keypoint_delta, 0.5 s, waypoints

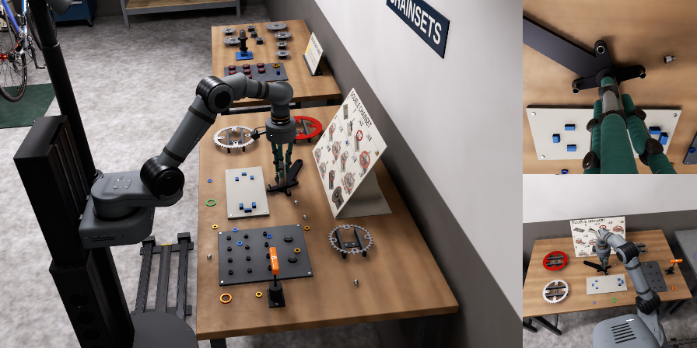R 22 990 1454, 0 100 1, 78 1 -62, 23. Base. Camera 1070, -3 57 82, 100 5 0

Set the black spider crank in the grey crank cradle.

R496436502518501485481500512
